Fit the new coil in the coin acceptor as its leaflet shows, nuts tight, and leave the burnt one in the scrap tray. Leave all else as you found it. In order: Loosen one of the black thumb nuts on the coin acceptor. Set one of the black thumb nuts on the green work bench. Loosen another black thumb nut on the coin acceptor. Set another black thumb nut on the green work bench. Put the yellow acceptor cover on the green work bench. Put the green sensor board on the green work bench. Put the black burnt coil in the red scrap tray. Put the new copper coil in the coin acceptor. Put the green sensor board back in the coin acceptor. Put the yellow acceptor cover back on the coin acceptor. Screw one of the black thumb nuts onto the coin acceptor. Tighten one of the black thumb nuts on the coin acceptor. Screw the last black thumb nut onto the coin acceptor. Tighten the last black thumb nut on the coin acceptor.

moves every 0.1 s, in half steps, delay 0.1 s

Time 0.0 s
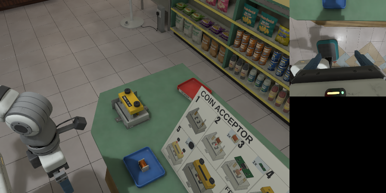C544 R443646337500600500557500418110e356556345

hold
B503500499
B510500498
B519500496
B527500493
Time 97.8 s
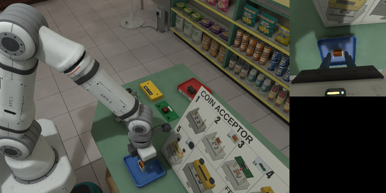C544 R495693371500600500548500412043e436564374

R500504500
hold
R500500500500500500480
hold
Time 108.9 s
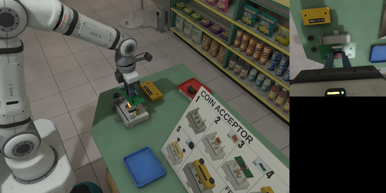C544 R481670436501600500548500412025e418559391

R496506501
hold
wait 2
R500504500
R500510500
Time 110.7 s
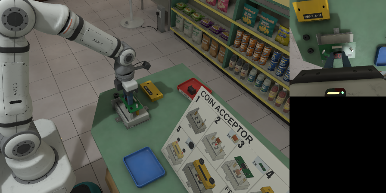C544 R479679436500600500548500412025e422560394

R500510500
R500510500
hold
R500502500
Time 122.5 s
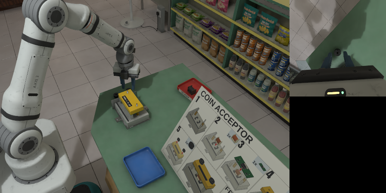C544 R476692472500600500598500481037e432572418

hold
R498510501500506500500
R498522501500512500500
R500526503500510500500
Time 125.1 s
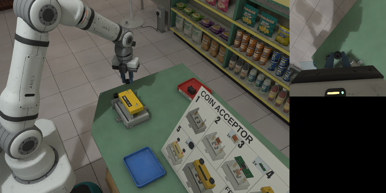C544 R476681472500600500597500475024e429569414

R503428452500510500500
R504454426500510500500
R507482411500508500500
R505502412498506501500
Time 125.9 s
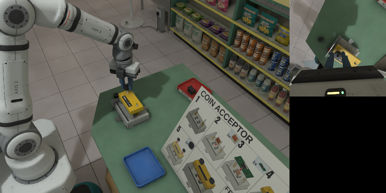C544 R478672447501600501593500464024e420560396

hold
R500500500
hold
R500504500
R500506500500492500500
R500506500500456500500
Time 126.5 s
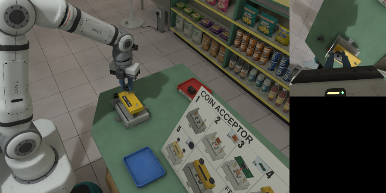C544 R478672447501600500593500464024e420561396

R500504500500416500500
R502504499500396500500
R500504500499392498500
R500504500499392498500
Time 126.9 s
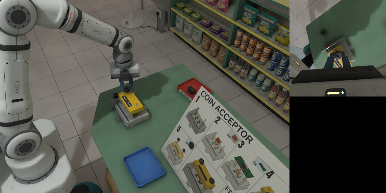C544 R478673447500600501597500526024e421561397

R500502500499392498500
R500502500500394500500
R500504500498394501500
R500504500500392500500
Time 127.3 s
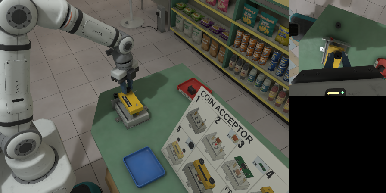C544 R478674447501600501556499583024e421561397

R500504500500392500500
R500502500499392498500
R500502500499400498504
R500502500500434500490
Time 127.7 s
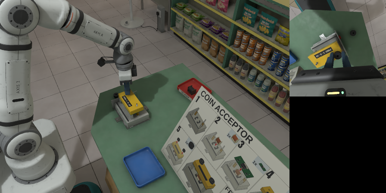C544 R478675447500600500480500598025e422561398

R500502500500474500490
R500502500500494500490
hold
hold
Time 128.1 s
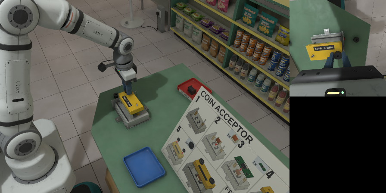C544 R478675447501600500453500588025e422561398

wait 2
R500502500500546500504
R500502500500592500500
R500502500501610502500
R500502500501612502500
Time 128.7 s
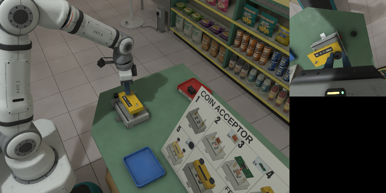C544 R478675447501600500494500600025e422561398

R500502500502612499500
R500502500502612499500
R500502500503614500500
R500502500501614502500
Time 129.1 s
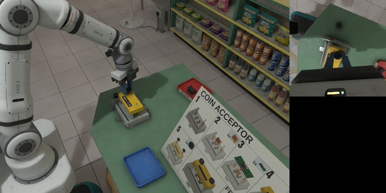C544 R478675447501600500576499564025e422561398

R500502500501614502500
R500502500500612500500
R501502502500612500500
R501502502502614499500
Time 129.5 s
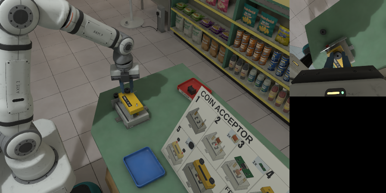C544 R478675447500600500600500497025e422561398

R501502502502614499500
R501502502503612500500
R501502502503612500500
R501502502500612500500
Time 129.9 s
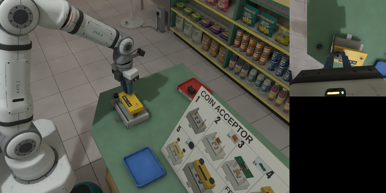C544 R478675447501600500557500418025e422561398

R501502502500612500500
R501502502503614500500
R501502502503614500500
R501502502502612499500
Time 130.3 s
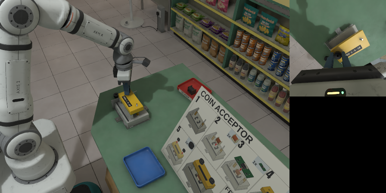C544 R478675447500600500487500401025e422561398

R500502500502612499500
R500502500502612499500
R500502500502614499500
R500502500503614500500
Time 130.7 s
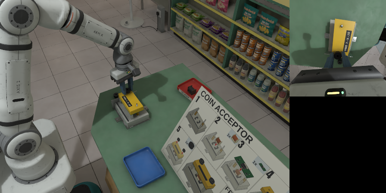C544 R478675447500600500418500442025e422561398

R500502500502612499500
R500502500502612499500
R500502500502612499500
R500502500500596500510
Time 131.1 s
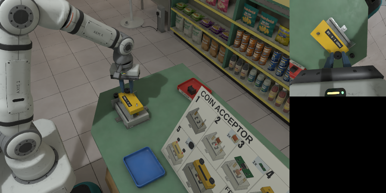C544 R478675447500600500402500522025e422561398

R500502500500520500507
R500502500500438500500
R500498500500398500500
R500498500500390500500
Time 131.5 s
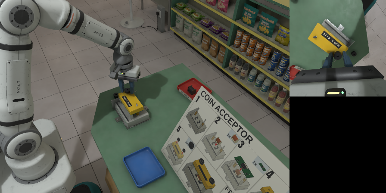C544 R478676447500600500402500518032e422561398

R500500500500390500500
R500500500500390500500
R500500500500390500500
R500500500500390500500
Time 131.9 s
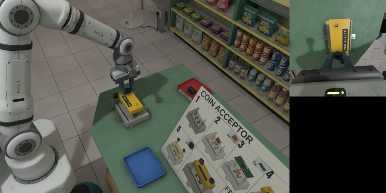C544 R478676447500600500421500439032e422561398

R500500500499390498500
R500498500499390498500
R500498500500390500500
R500500500500390500500
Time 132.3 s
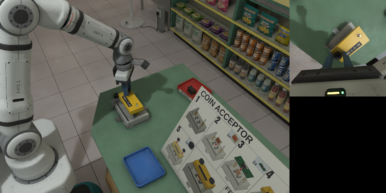C544 R478675447501600500492500400032e422561398

R500500500500388500500
R500500500497388500500
R500500500497390500500
R500500500500390500500
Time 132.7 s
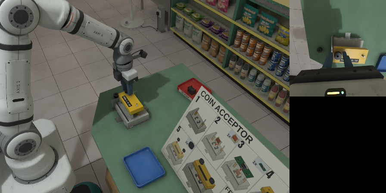C544 R478675447501600500569500427032e422561398

R500498500500390500500
R499498498500390500500
R500500500500390500500
R502500499499390498500
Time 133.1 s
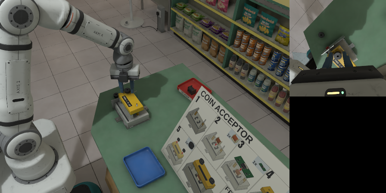C544 R478675447500600501600500502032e422561398

R500500500499390498500
R498500501500390500500
R500500500500390500500
R502500499499390498500
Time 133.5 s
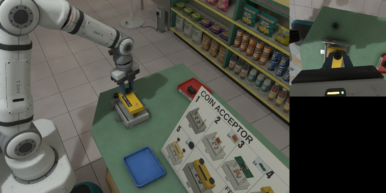C544 R478675447500600501566499575032e422561398

R500498500499388498500
R500498500500388500500
R500500500500390500500
R500500500500398500500
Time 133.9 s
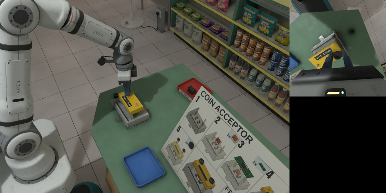C544 R478675447500600501488500599032e422561398

R499500498500436500500
R499500498500478500500
R500500500
hold
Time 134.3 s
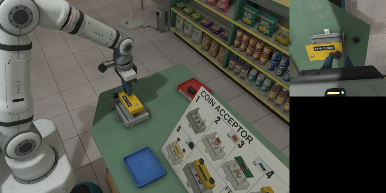C544 R478675447500600501451500587032e422561398

R500500500500508500487
R500498500500544500500
R500498500500582500500
R500500500500600500500
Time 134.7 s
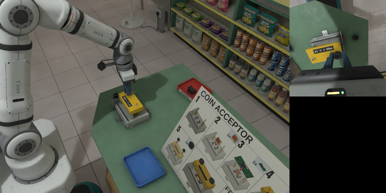C544 R478675447500600500472500596025e422561398

R500500500500602500500
R500500500500602500500
R500500500500604500493
R500500500500604500504
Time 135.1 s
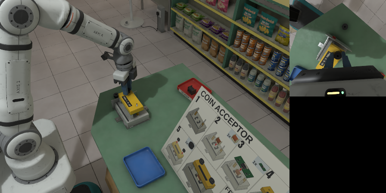C544 R478675447500600500556500583025e422561398

R500500500502604499500
R500500500502604499500
R500500500501604502500
R500500500503602500500
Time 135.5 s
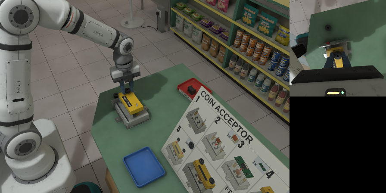C544 R478675447500600500598500519025e422561398

R500500500502602499500
R500500500500604500500
R500500500500604500500
R500500500500604500500
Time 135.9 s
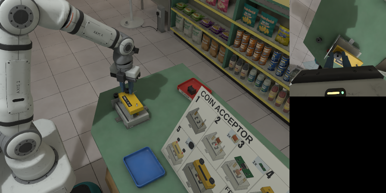C544 R478675447501600500583500445025e422561398

R500500500500604500500
R500500500502604499500
R500500500503602500500
R500500500501602502500
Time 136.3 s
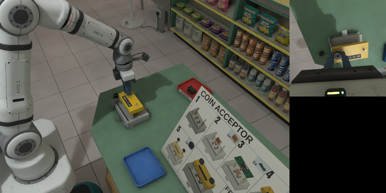C544 R478675447501600500530500405025e422561398

R500500500501604502500
R500500500502604499500
R500500500502604499500
R500500500502604499500
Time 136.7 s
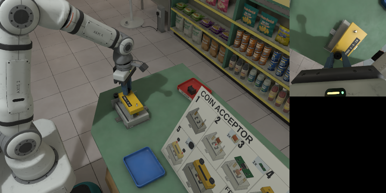C544 R478675447501600500454500411025e422561398

R500500500503604500500
R500500500503602500500
R500500500500602500500
R500500500500604500500
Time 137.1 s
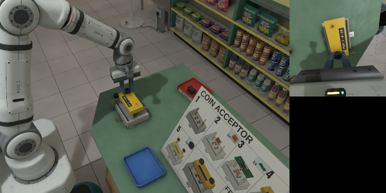C544 R478676447500600500405500469025e422561398

R500500500502604499500
R500500500500604500500
R500500500500588500510
R500500500500514500507
